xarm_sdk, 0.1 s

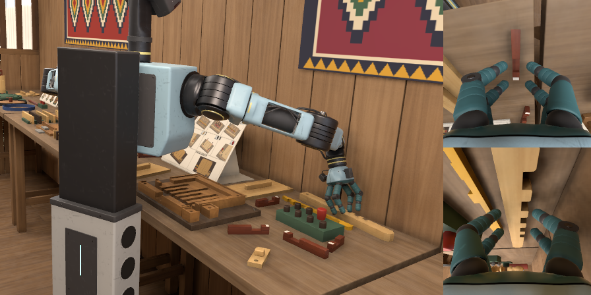R 464 -510 834, -22 -36 -91, 84 -54 0, 48, tips 19 -32 131, 19 32 131, -19 32 131, -19 -32 131. L 499 521 865, 0 0 -100, 55 83 0, 29, tips 19 22 131, 19 -23 131, -19 -23 131, -19 22 131. Base. Camera -945 -774 1313, 87 44 -22, 47 -88 6
right.set_servo_cartesian([464.4, -510.2, 834.5, 179.8, 24.9, 57.5])
right.set_gripper_position(363)
right.move_thumb(18.9, -32.3, 131.2)
right.move_index(18.6, 31.5, 131.3)
right.move_middle(-18.6, 31.8, 131.1)
right.move_ring(-18.6, -32.0, 131.3)
left.set_servo_cartesian([499.0, 520.5, 865.5, 180.0, 0.0, 146.5])
left.set_gripper_position(219)
left.move_thumb(18.6, 22.2, 131.2)
left.move_index(18.6, -22.8, 131.3)
left.move_middle(-18.6, -22.7, 131.3)
left.move_ring(-18.6, 22.3, 131.2)
base.move(0.0, 0.0, 0.0)

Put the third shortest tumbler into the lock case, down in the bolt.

right.set_servo_cartesian([464.1, -509.7, 833.9, 179.8, 24.9, 57.5])
right.set_gripper_position(258)
right.move_thumb(18.9, -20.3, 131.2)
right.move_index(18.6, 19.5, 131.3)
right.move_middle(-18.6, 19.8, 131.1)
right.move_ring(-18.6, -20.0, 131.3)
left.set_servo_cartesian([498.9, 520.5, 865.5, 180.0, 0.0, 146.5])
left.set_gripper_position(220)
left.move_thumb(18.6, 22.4, 131.2)
left.move_index(18.6, -22.7, 131.3)
left.move_ring(-18.6, 22.2, 131.3)
base.move(-0.1, 0.1, 0.0)
